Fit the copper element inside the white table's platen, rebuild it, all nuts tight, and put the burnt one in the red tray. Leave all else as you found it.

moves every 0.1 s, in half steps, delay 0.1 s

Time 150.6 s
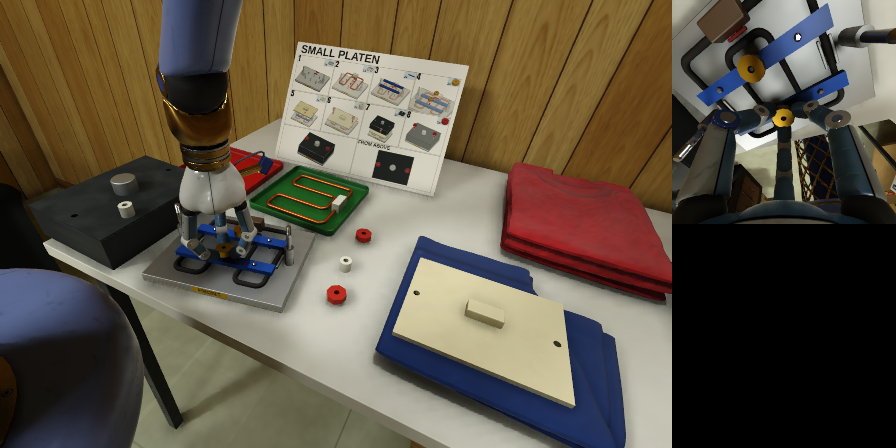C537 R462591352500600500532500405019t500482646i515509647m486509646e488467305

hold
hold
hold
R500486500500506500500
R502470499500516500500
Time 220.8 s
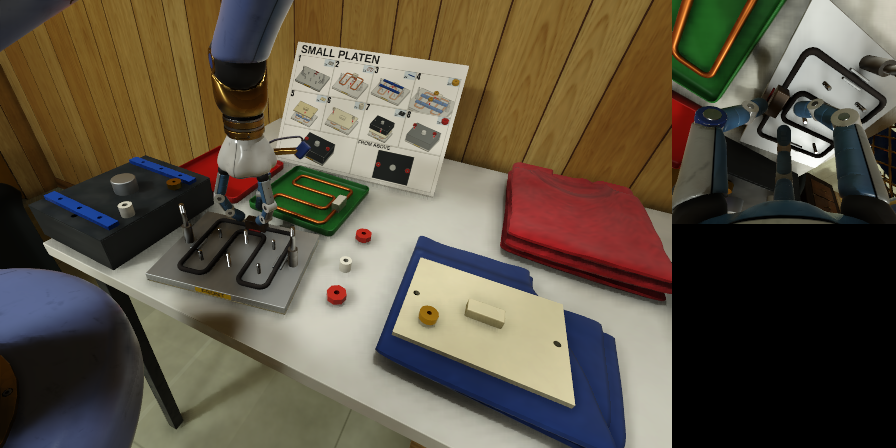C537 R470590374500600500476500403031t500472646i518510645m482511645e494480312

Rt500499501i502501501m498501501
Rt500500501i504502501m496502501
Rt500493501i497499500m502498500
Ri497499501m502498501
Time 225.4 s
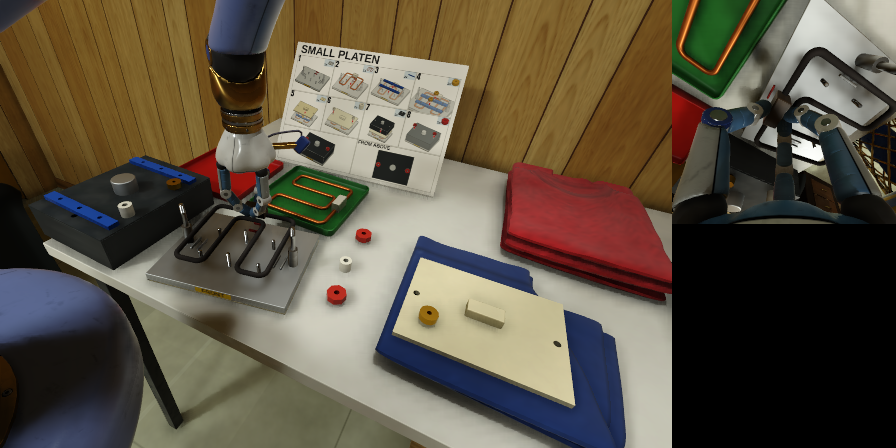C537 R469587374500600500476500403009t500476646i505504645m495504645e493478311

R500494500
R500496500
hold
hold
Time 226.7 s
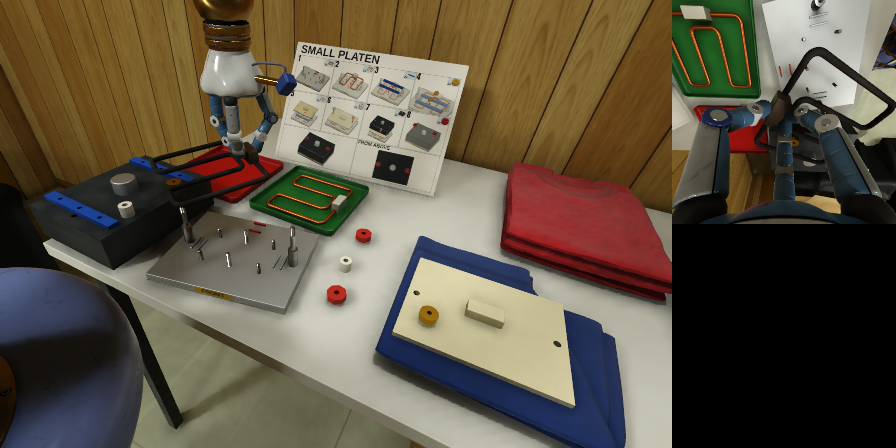C537 R465560381500600501412501452009t500476646i505504645m495504646e481462308

R443496593504612503500
R443498593504612503500
R443498593504612503500e440542572
R443502593504612503500e438550571
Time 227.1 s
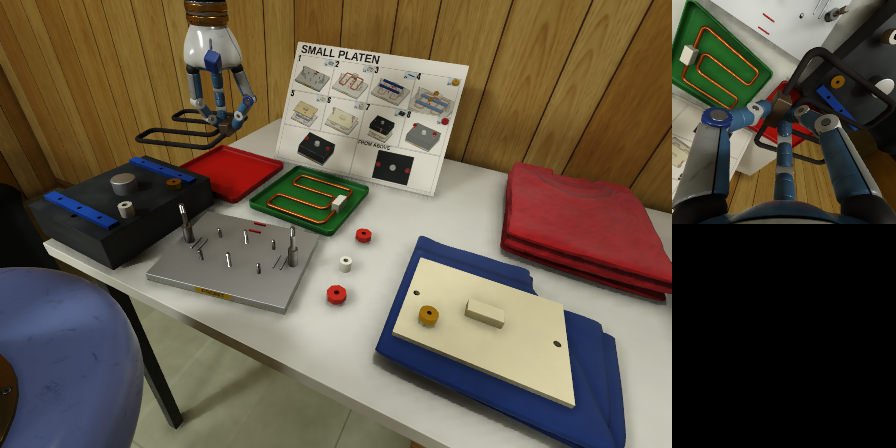C537 R453558400500600501406500533009t500476646i505504645m495504646e467466324

R446516587504612503500e434556568
R451536580505612502500e436564563
R465566559505614502500e450562551
R478592536505612502500e465556536
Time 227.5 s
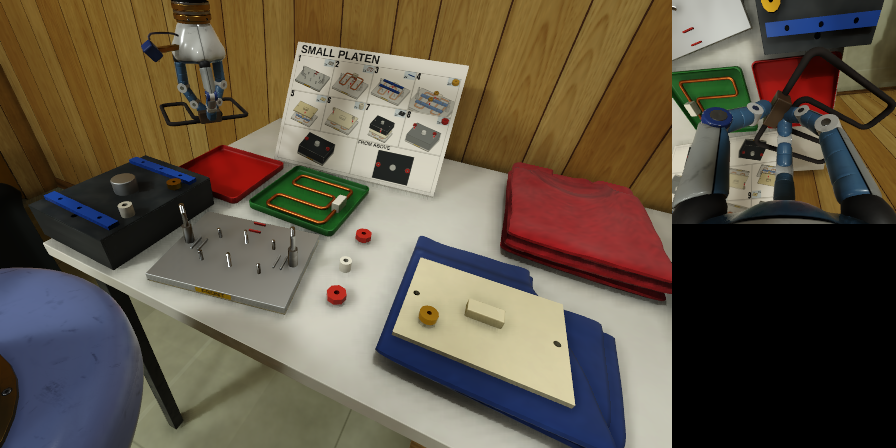C537 R441562419501600501462499592009t500476646i505504645m495504646e453479340

R491602518505602502500
R497600508504588503500
R501578502504554503500
R504552500
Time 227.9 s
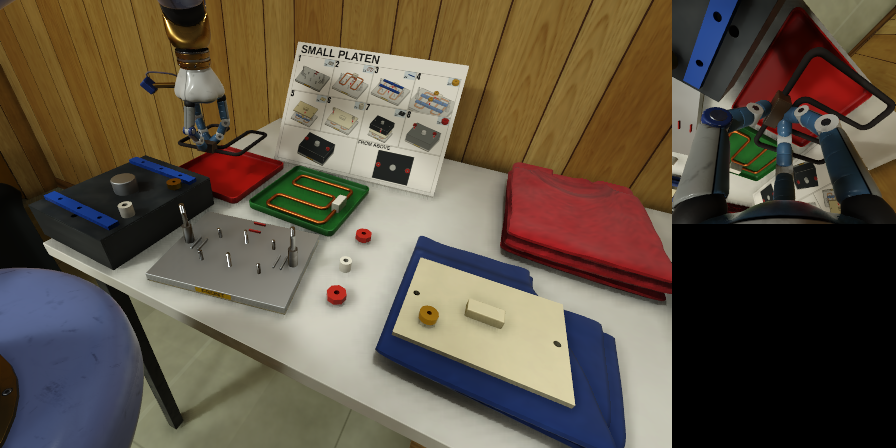C537 R438582424501600502536498593009t500476646i505504646m495504646e446491347

R504528498
R502512499
hold
R502500499502500499500
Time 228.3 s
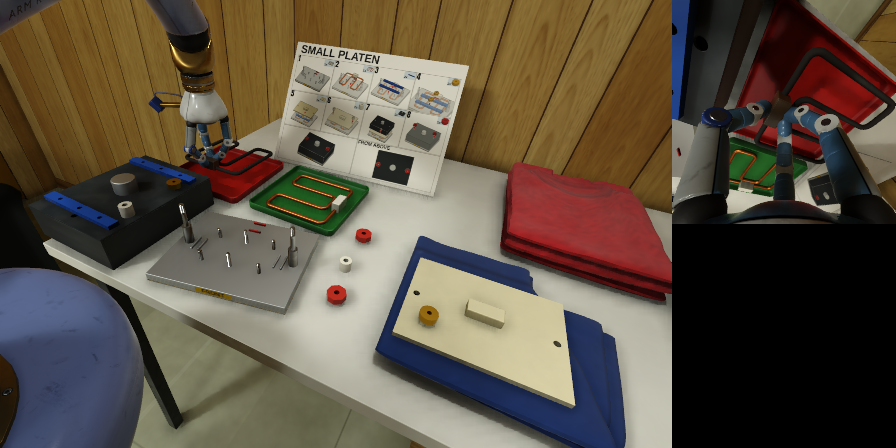C537 R438590424501600503543497590009t500476646i505504645m495504646e446495348

hold
hold
hold
R496512497504498498500
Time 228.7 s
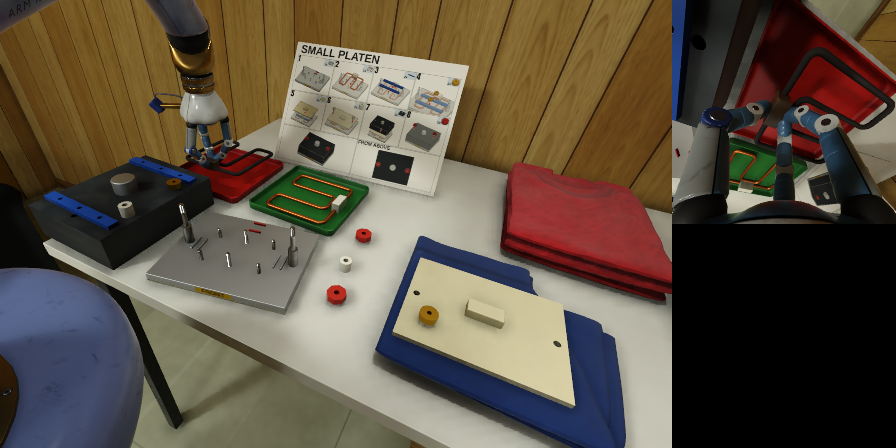C537 R438590424501600503543496590009t500476646i505504645m495504646e446494348

R493528495505498497500
R494534497
R498532496
R500524500
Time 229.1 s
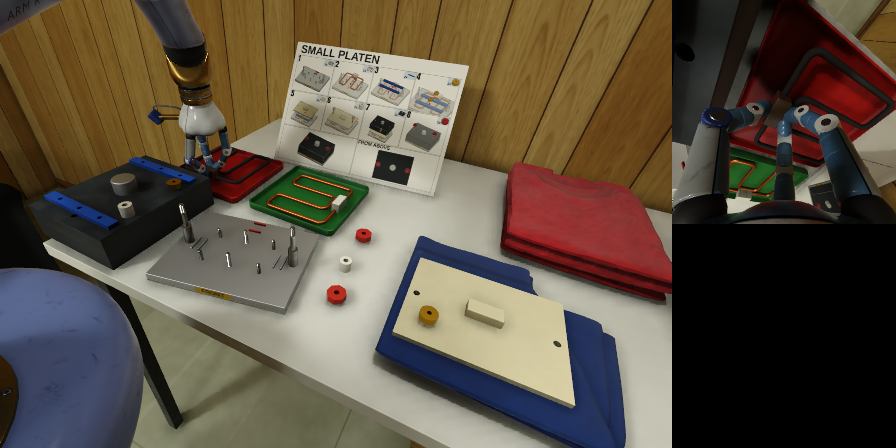C537 R437596424503600505542494590009t500476646i505504646m495504646e446495348

R500514500
R500504500
hold
hold
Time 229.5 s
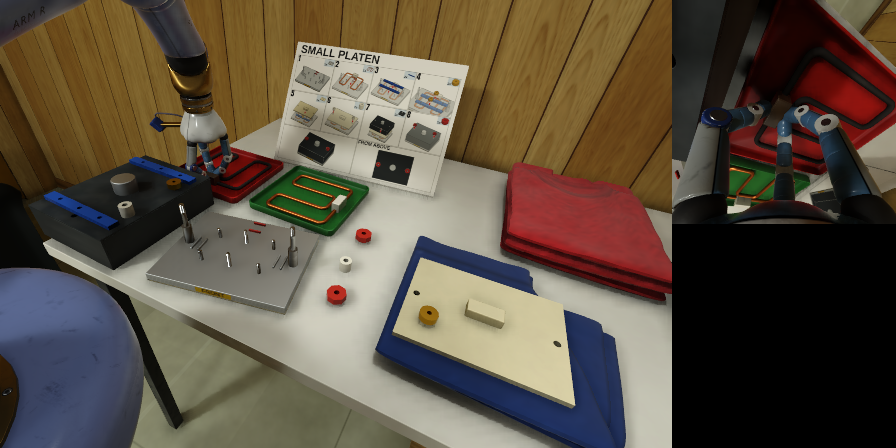C537 R437599424502600505542494590009t500476646i505504646m495504646e446498349

hold
R500500500t500490500i507503501m493503501
Rt500489500
Rt500489499i507503501
Rt500489499m494503501
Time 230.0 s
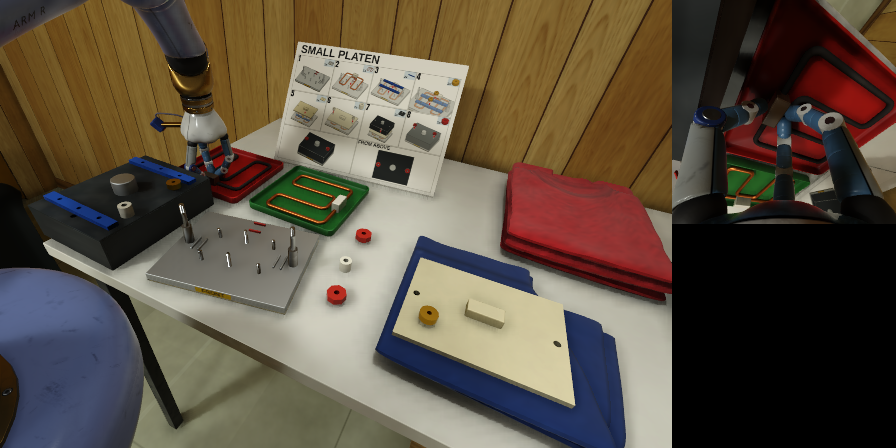C537 R437599424502600506543494590020t500469645i510506646m491506646e446498349

Rt500495499m497502500
Rt500503500m498501500
Rt500509501i501501500
hold
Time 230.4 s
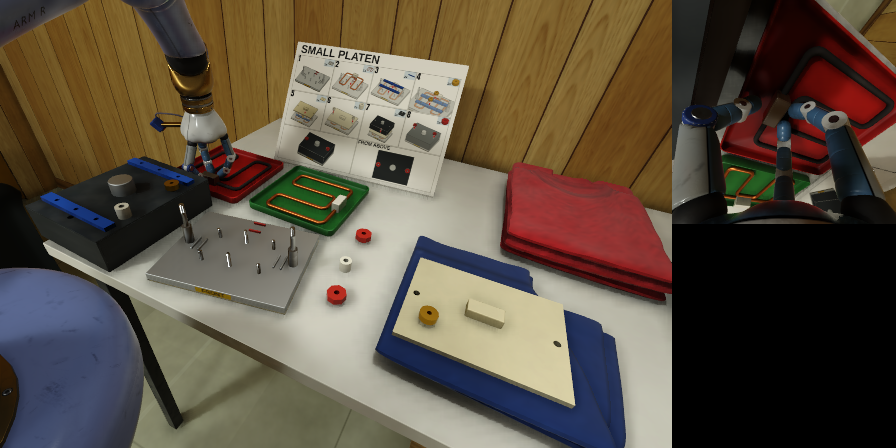C537 R437599424502600505542494590026t500467645i513507647m487508646e446498349

hold
Rt500502500
hold
hold
R500478500
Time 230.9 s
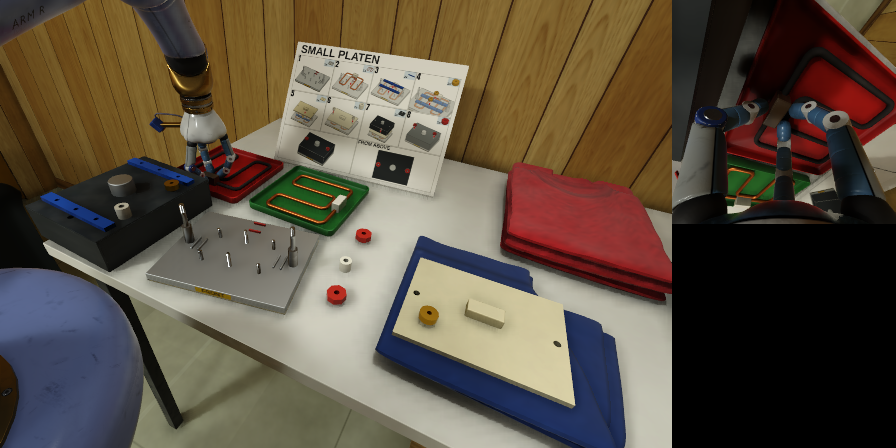C537 R437599424503600506542494590023t500472645i513508647m487508646e446497349

R502454499500494500500
R511430494500478500500
R527420491499460498500
R554434483499452498500
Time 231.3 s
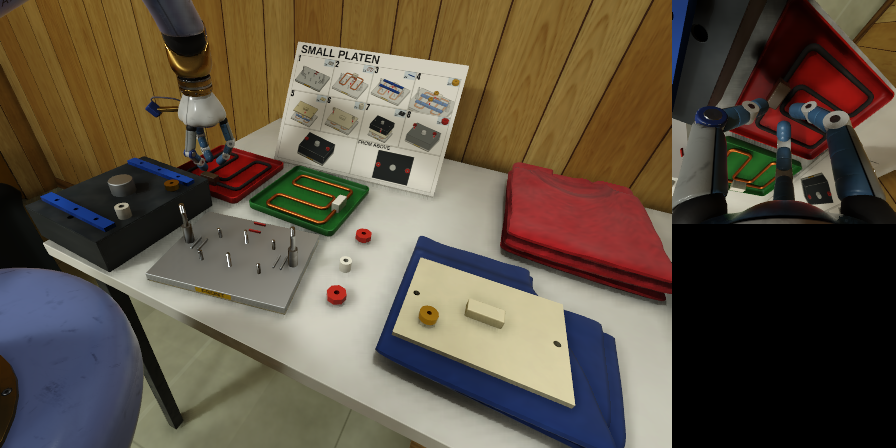C537 R439588423502600506532493594023t500472645i513508647m487508646e447492347

R580458476496450497500
R594482473496448497500
R598496472497448499500e569494473
R597498470497450499500e569500473
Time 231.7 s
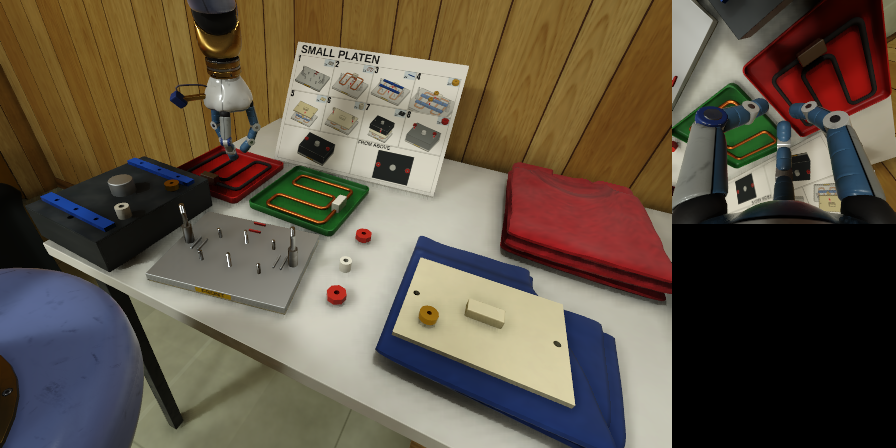C537 R456581418501600506494494600023t500472645i513508647m487508646e458484341

R599500469496450497500e564504471
R598500472496450497500
R598500472496450497500
R600500471496448497500
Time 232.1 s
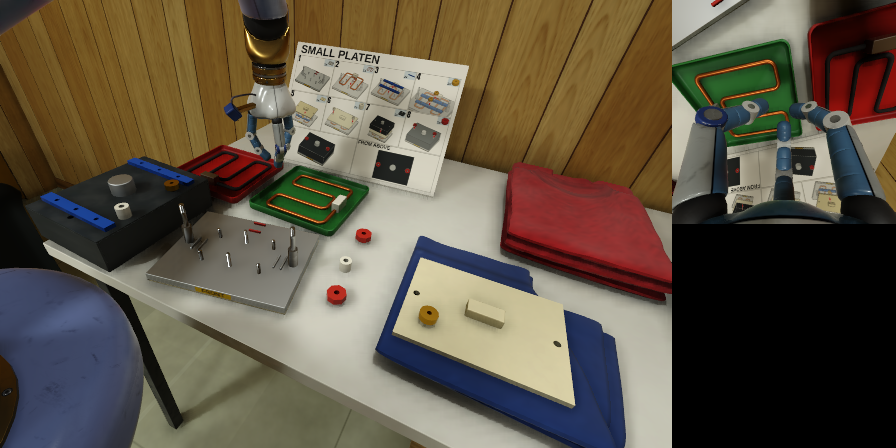C537 R477580412500600504458496591023t500472645i513508647m487508646e472485335

R599502469496448497500
R596506472497450499500
R590516473497450499500
R570536479496454497500
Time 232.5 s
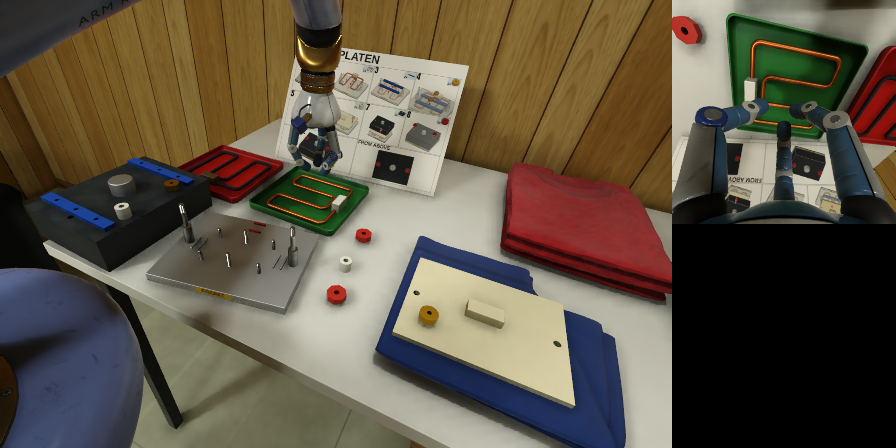C537 R498581406499600502427498568023t500472645i513508647m487508646e483489330

R546552485496460497500
R522550495497472499500
R508538498499484498500
R500522500
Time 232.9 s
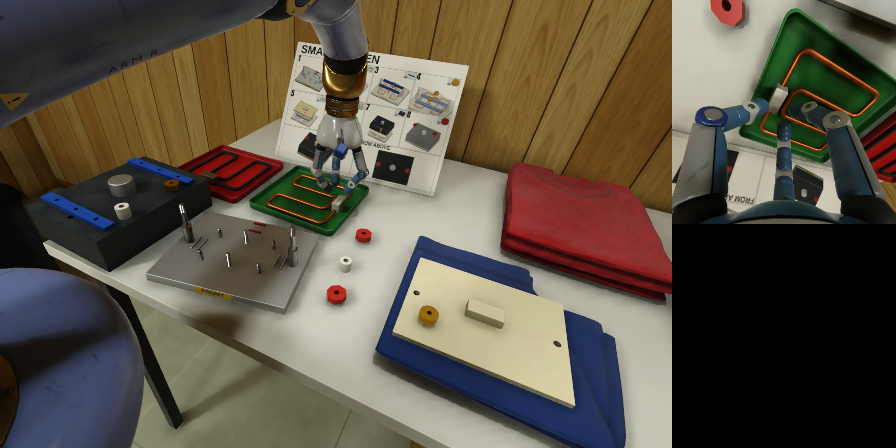C537 R507591403499600500412499547023t500472645i513508647m487508646e488498329

R500508500501498497500
R500502500
R500500500500500500500
hold
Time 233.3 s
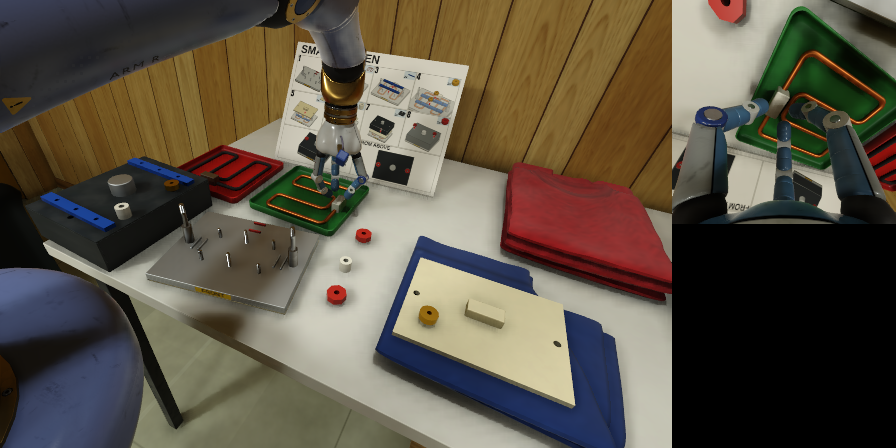C537 R507593403501600500411500546023t500472645i513508647m487508646e488499330

hold
hold
R499512503500498500500
R498526505
R500530504
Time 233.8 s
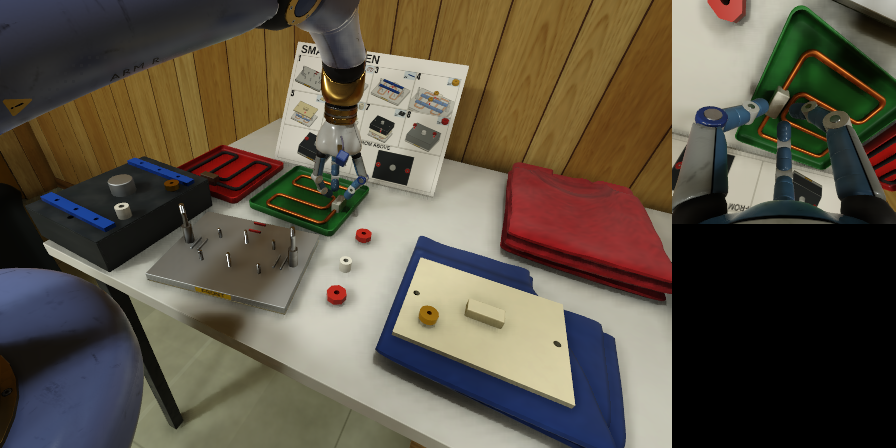C537 R507594403500600500411500545023t500472645i513508647m487508646e488500330

R501526502
R500514500
R498504501
Ri501500501
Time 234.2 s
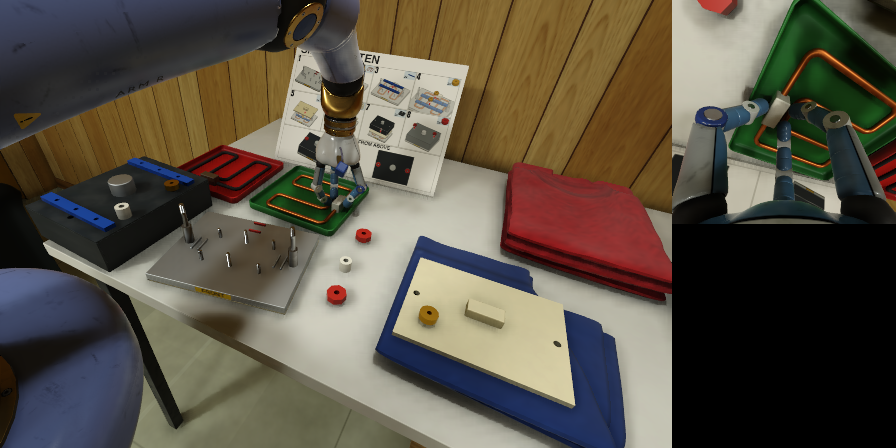C537 R507599404500600500411500545023t500472645i513508646m487508646e488504332

Rm500501501
Rt500497501i499499500m502499500
Ri497498500m504498500
Ri496498500
Rm504498500
Ri497498500m504498500
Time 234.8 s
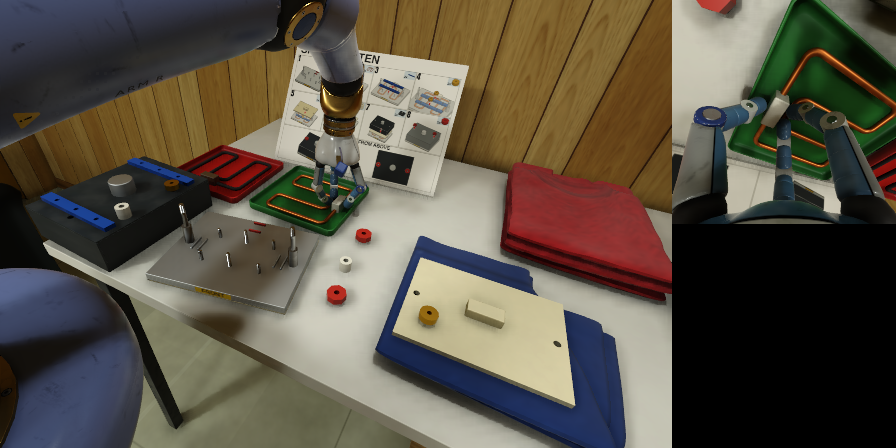C537 R506599404500600500411500545020t500469646i510505646m490506646e487504332

Ri497498500
Ri497498500m503498500
Ri497498501m503498501
Ri497498500m504498500
Rt500504499i496498497m504498497
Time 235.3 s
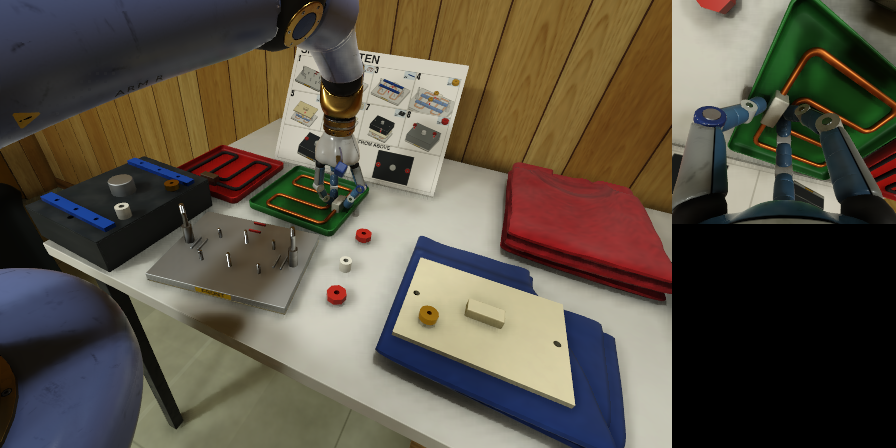C537 R506599404500600500411500545015t500469646i507504646m493504647e487503332

Rt500513496i485492490m515492490
Rt500521493i477487482m523487482
Rt500521492i475487480m525486480
hold
